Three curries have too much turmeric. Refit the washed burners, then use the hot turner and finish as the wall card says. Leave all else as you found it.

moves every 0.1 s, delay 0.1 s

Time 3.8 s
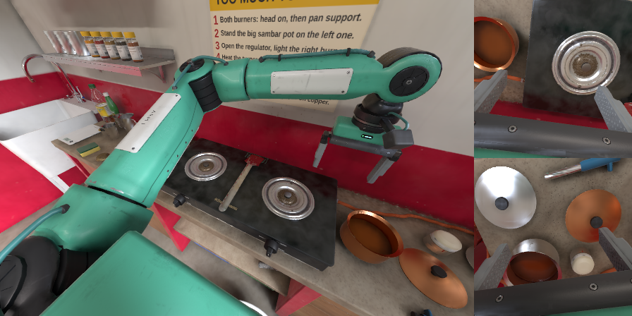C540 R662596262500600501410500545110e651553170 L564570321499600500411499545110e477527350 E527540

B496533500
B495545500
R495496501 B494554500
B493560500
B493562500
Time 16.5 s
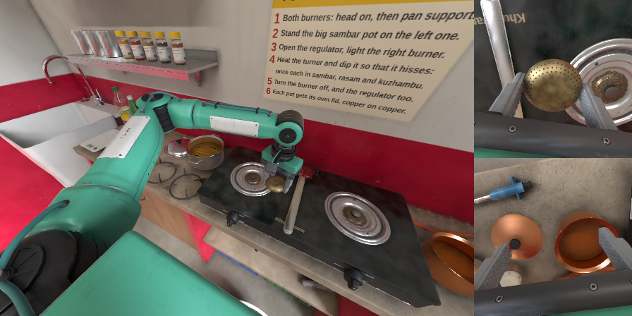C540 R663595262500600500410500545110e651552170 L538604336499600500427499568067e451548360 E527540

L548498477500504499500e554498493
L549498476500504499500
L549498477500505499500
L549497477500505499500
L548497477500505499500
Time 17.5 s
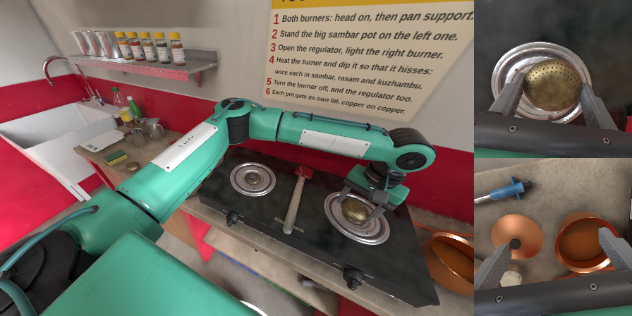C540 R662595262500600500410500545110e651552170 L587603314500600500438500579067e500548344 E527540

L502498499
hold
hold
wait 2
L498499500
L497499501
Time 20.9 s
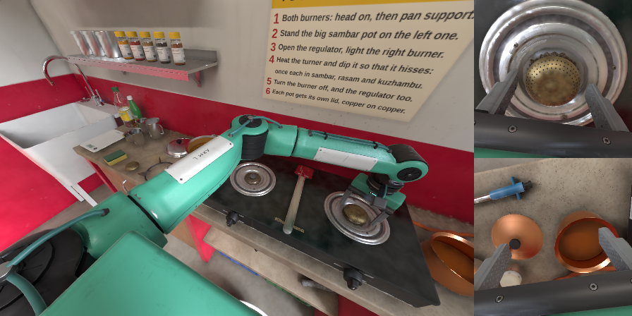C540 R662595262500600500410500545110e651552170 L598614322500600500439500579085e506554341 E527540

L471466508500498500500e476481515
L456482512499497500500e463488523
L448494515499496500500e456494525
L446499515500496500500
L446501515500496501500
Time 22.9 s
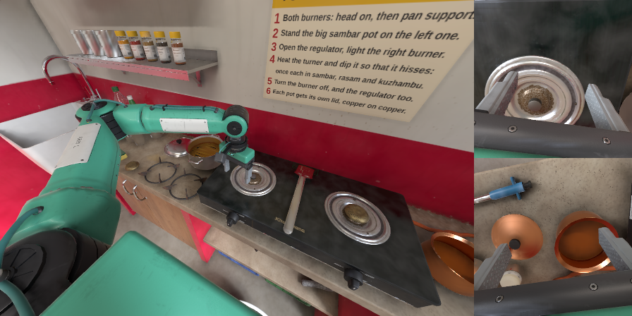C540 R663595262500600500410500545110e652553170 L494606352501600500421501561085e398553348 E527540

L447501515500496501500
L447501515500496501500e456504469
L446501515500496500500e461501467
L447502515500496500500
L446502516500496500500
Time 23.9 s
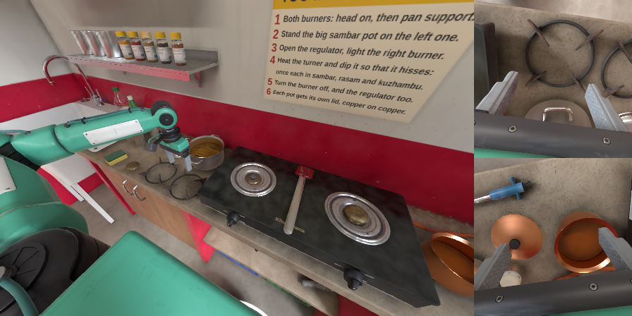C540 R663595262500600500410500545110e652553170 L437609368500600500413500549085e361559312 E527540

L447501515500496500500
L447502515500496501500
L447502515500496501500
L447502515501497500500e492503483
L447503515501497500500e494504486
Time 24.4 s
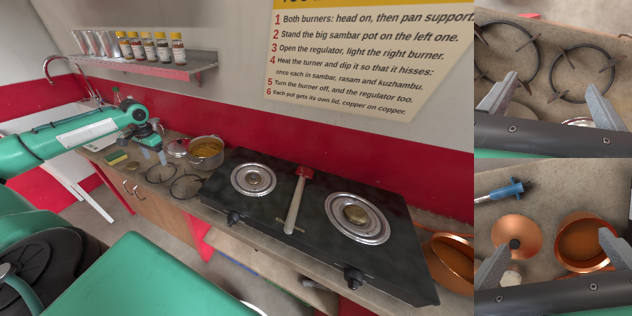C540 R663595262500600500410500545110e652553170 L408610377501600499409501542085e355560300 E527540

Re501501501 L447504514500496501500e496504490
L448506514500496501500
L448509515501496501500
L448511514501496501500
L449512514500496500500
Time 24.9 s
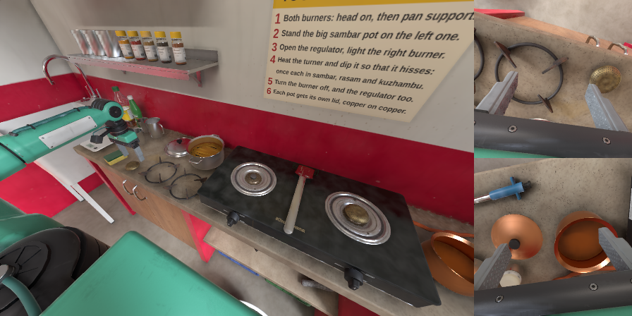C540 R663595262500600500410500545110e652553170 L383613384500600500407501537085e353560296 E527540

L451513514500496500500
L454514514501497501500
L465511510501498501500
L476507506501498501500
L489503503
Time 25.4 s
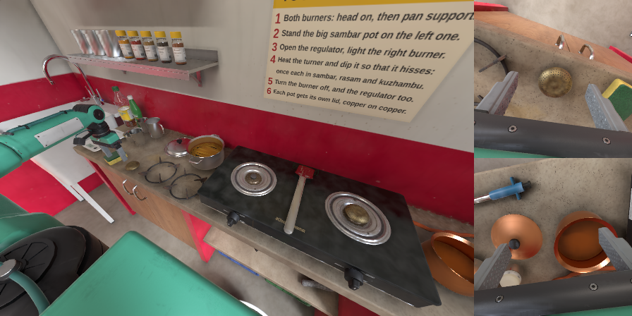C540 R663594262501600500410500545110e653553170 L357620391501600500405501531085e354560299 E527540

L497500501
L500499500500500500500
hold
hold
hold
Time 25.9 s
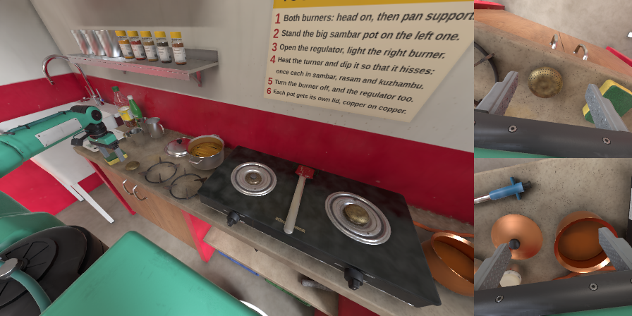C540 R663594262501600500410500545110e652553170 L355621392500600500405500530085e355560299 E527540

hold
L501498498
L502498498
hold
L501499499
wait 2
L503507506
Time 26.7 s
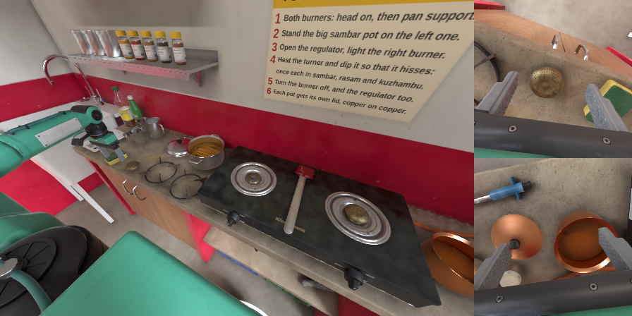C540 R663594262501600500410500545110e652553170 L356621392500600500405500530085e354560299 E527540

L506517514
L510528522
L512535525
L509535519
L505531509
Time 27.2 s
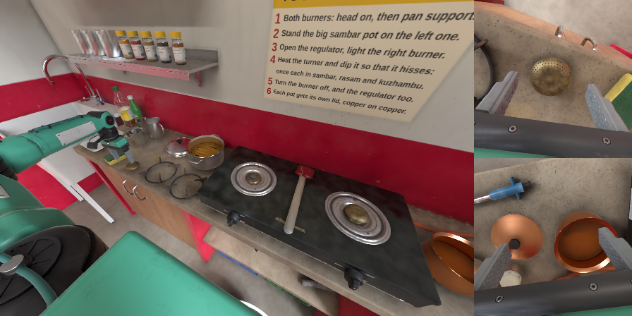C540 R663595262501600500410500545110e652553170 L360634401500600499405500530085e361561311 E527540

L501525502
L500519500e504500508
L500510499e502499505
Le500499502
hold
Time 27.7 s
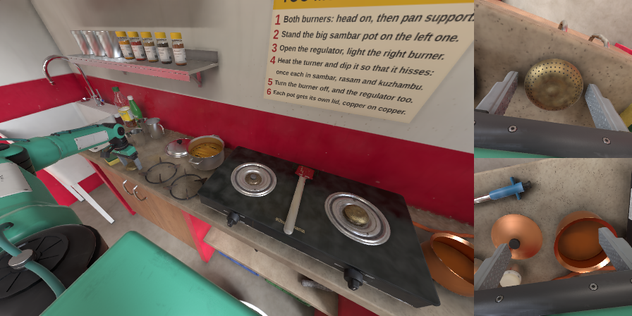C540 R663595262501600500410500545110e652553170 L361645403500600500405500530085e363562315 E527540

L500498499500500500460
L500499499500500500460
L500499499500500500460
L500499499500500500490
L500499499500500500490
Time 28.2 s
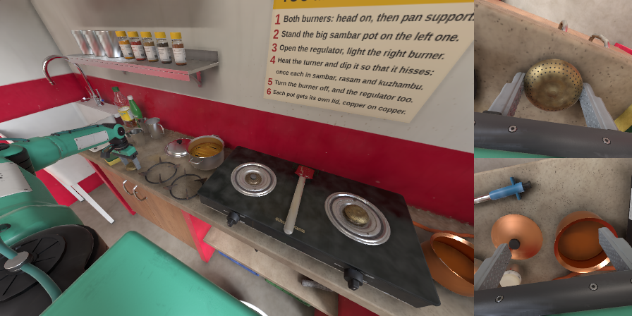C540 R663595262501600500410500545110e652553170 L361645403500600500405500530067e362562315 E527540

L500499499500500500490
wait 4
L500488499
L501476499
L504462497
L509453494
L519453489
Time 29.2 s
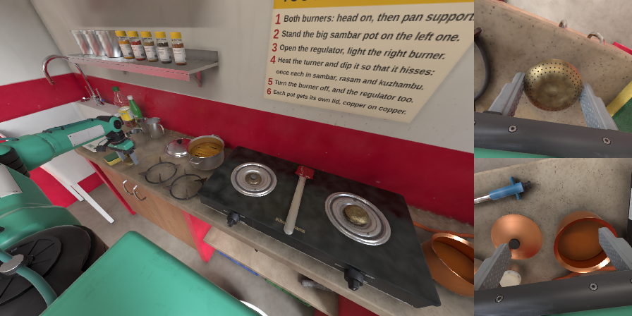C540 R663595262501600500410500545110e652553170 L363631402500600500405500530067e360560310 E527540

L529459484
L537466480
L541469479
L543473478
L545477478e498502496
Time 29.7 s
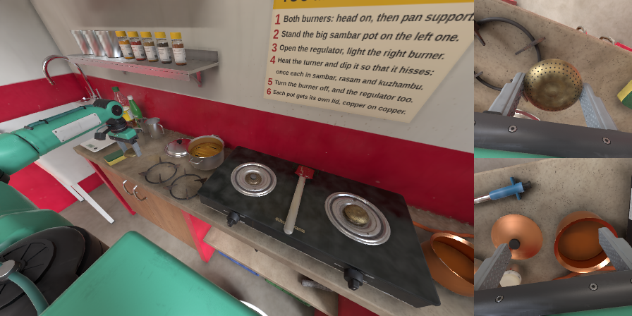C540 R663595262501600500410500545110e652553170 L382613393499600500405499530067e356560303 E527540

L547481479e500502500
L549484481500500499500e502501504
L551489481
L552494482
L553496483
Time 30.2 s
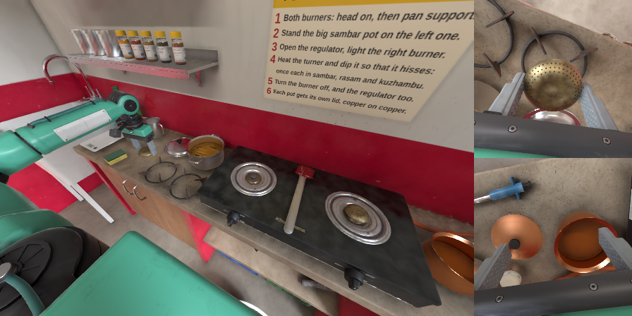C540 R663594262501600500410500545110e652553170 L407606383500600501404499530067e357559305 E527540

L553498483
L552498483
L552498484e514495523
Re499495500 L552498484e516492526
L552498483e519494526
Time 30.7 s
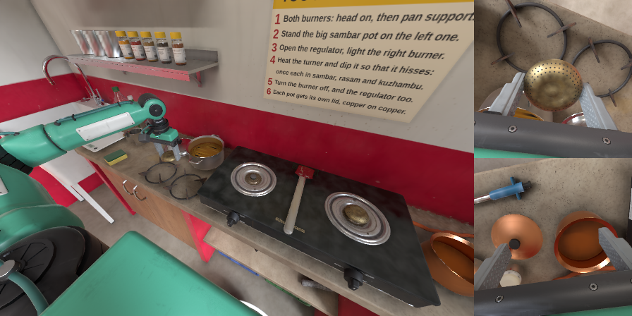C540 R663596262501600500410500544110e652553170 L435607375500600500404500530067e364559317 E527540

L551497483e523495529
L552497483e525495531
L552497484e527493531
L551498484e531494532
L551498483e535493532
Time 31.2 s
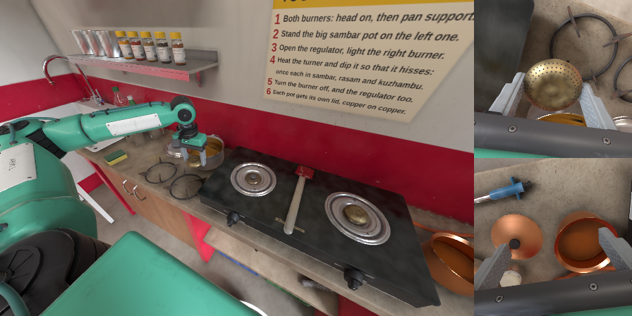C540 R663595262501600500410500545110e652553170 L463605367499600500404499530067e377555333 E527540

L551498483e537492531
L551497484
L551497484
L551498483
L550498484
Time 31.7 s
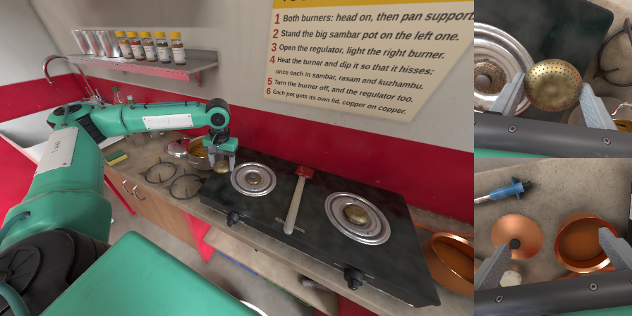C540 R663595262501600500410500545110e652553170 L491604359499600500405499530067e399551348 E527540

L549497484e546493521
L545497485
L535498488500500499500
L523498492
L510498496
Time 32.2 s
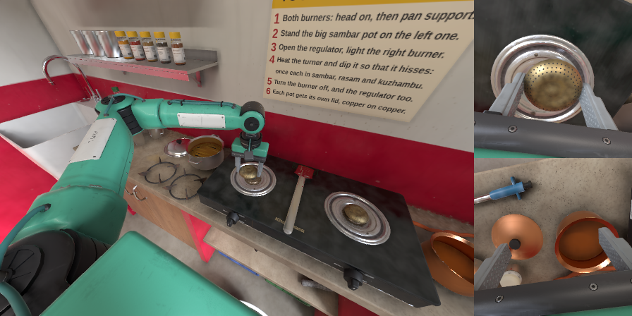C540 R663595262500600500410500545110e651553170 L512604352500600500404499530067e419549357 E527540

hold
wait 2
L499499500
hold
L498499500
L497499501
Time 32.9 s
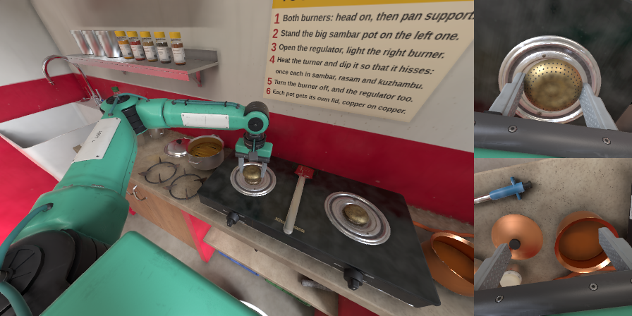C540 R663595262500600500410500545110e652553170 L513603352500600500404500530067e420549357 E527540

hold
hold
L499499499
hold
L500502503
L502508509
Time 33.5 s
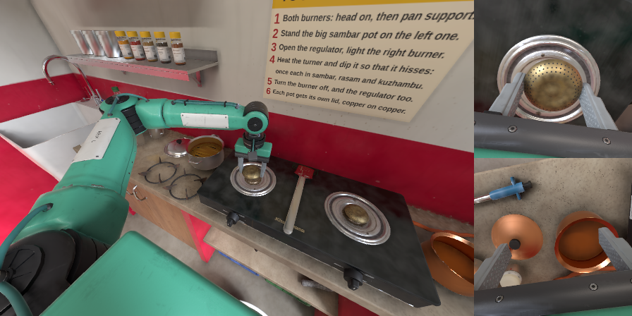C540 R663595262500600500410500545110e652553170 L513604353500600500404500530067e420550357 E527540

L504515517
L506521524
L506522523
L504521515e506507502
L502517507
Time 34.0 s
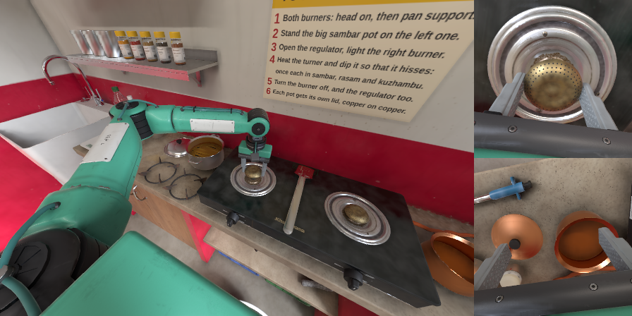C540 R663595262500600500410500545110e652553170 L516615363500600500404500530067e423554358 E527540

L500512502
L499511499
L498510500
L499507500
L499502499
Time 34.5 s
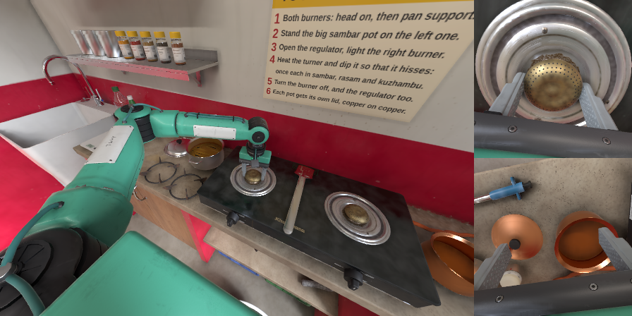C540 R663595262500600500410500545110e652553170 L516621364500600500404500530067e424557358 E527540

L499501499
hold
hold
L499502499500500499518
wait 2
L499499500
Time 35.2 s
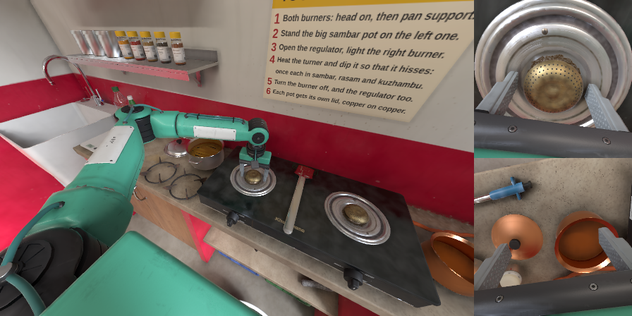C540 R663595262500600500410500545110e652553170 L516621364500600500404500530085e424557358 E527540

hold
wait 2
R489499504500499500500 L498491500
R478500510500497500497 L498482500
R465502517500495500500 L496476500500501500500
R456503522500494500500e505480521 L494473500500503500500
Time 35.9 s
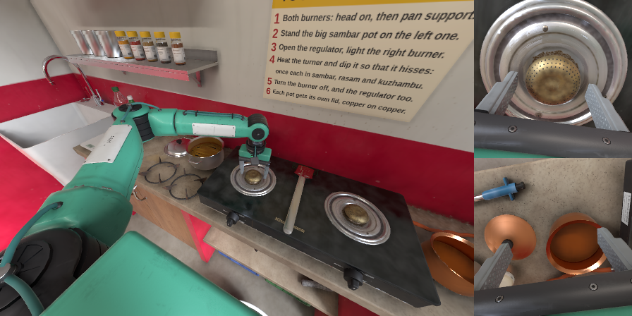C540 R657595265500600500409500542107e652552171 L516617364500600500405500530085e423556358 E527540

R451503524500493499500 L491470501500504500500
R450502524500493500497 L487470501500506500500
R450503524500494500500 L481480502500509500500
R450503525501494500500e503476539 L475490503500512500500e479496492
R449503525501493500500e501476542 L471497504500513500500
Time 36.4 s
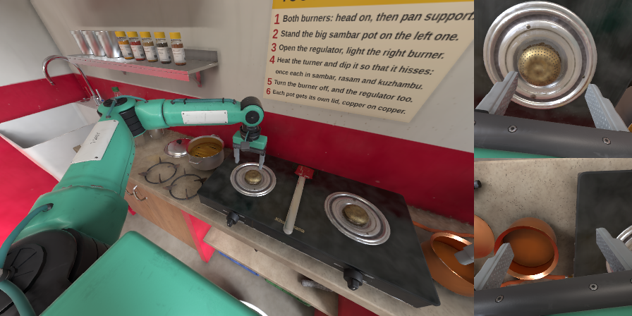C540 R628598279501600500404501530104e655539190 L508604365500600500410500543085e415551355 E527540

R449503525500493501496e499476547 L470499504500513500500
R450503525500493501500e496477550 L471501504500513501500
R451503525501493500500e493479551 L472502504500514501500
R450503525501493500500e490482554 L472502504500514500500
R450503525500493501496e487483556 L471502504500513500500
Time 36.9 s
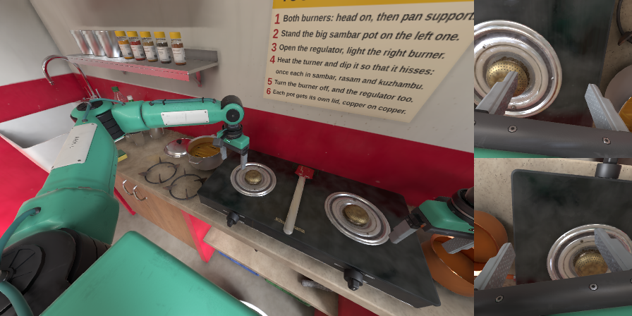C540 R602600292501600500401501517100e652527216 L493604367500600500424500565085e401552350 E527540

R450503525500493501500e484486556 L471502504500513500500
R450503525501493500500e480488556 L472502504500514500500
R450504525501493500500e477491555 L472502503500514501500
R451503525501494500497e474493554 L472502503500513501500
R451503525500493501500e472495552 L472502503500513500500
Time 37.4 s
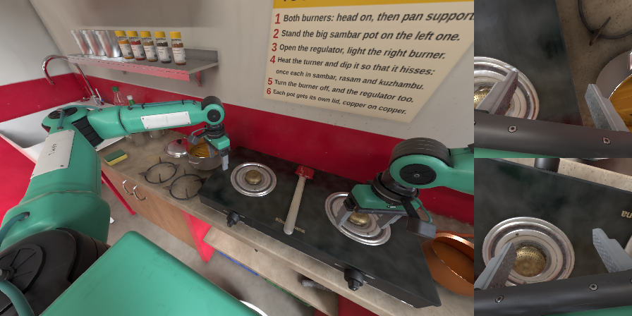C540 R576603305501600500400501504093e641520245 L478606369500600500442500582085e389554342 E527540

R451503524500493501500e469497550 L472502503500513500500
R451504524501493500500e467500548 L473501503500513500500
R452504524501493500496e465501544 L475501503501512500500
R452504524501493501500e463503542 L477501503501511500500
R451503523500493501500e462505539 L480501502500510501500
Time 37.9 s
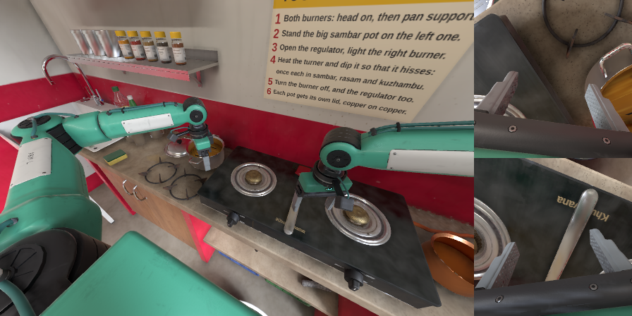C540 R549605318501600500400501491089e623519270 L464608371501600500463500593085e379556333 E527540

R452503523500494500500e461507537 L485500501500508501500
R453504523501494500497e459509535 L489500501500506500500
R453503523501493501500e459509531 L494499500
R456503521501493501500e461510527
R466502516501495500500e469509520
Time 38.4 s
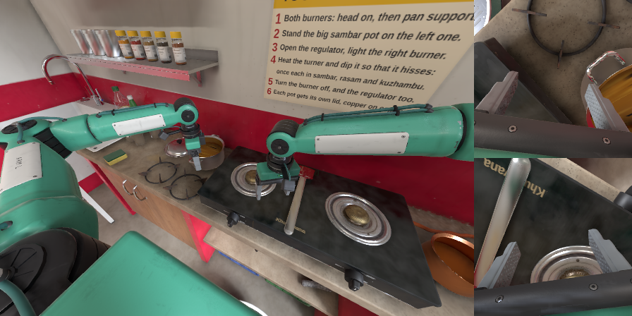C540 R524607331500600500402500479086e601523287 L459608372501600499472501596085e376556330 E527540

R477501511501497500500e478506513
R489500505
hold
hold
hold
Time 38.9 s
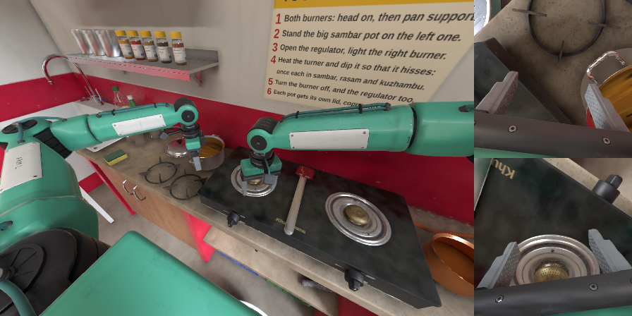C540 R518608334500600500403501476086e595525291 L459608372500600500471501596085e376556330 E527540

L500499499
hold
R501499498
L501498498
hold
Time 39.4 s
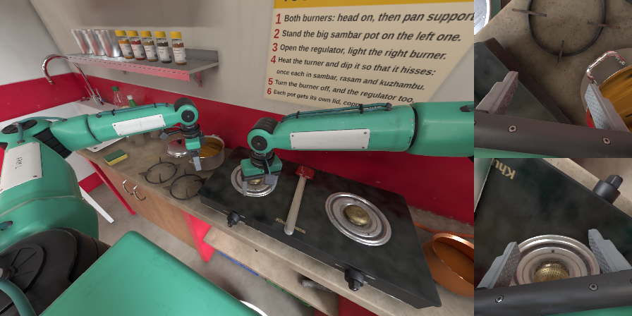C540 R518608334500600500403500476086e595524290 L459608372500600500471501596085e376556330 E527540

hold
hold
B500503501
B498511502
B496523503
R497499499 B494534505
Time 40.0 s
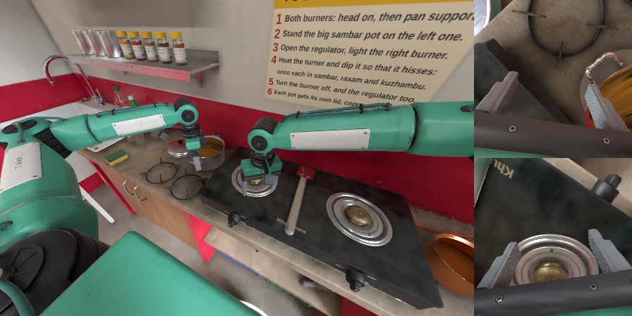C540 R517608334500600501403500476086e592524291 L458608372500600500471500596085e373556331 E527540

B492544508
B491552509
B490558509
B489561510
B489562511
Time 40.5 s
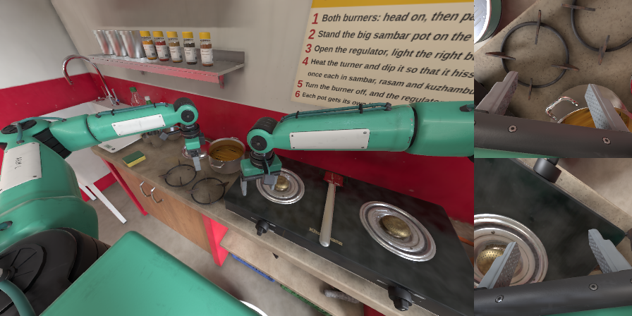C540 R517608334500600500403500476086e591524292 L458608372500600500471501596085e372556331 E527540

B490560510
B491555509
B491548508
B493539507
L502498497 B495529505
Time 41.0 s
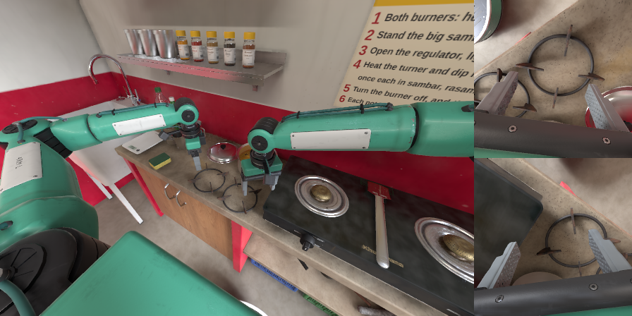C540 R518608334501600500403501476086e594524290 L459608372501600499471501596085e375556330 E527540

B497517503
hold
hold
hold
hold
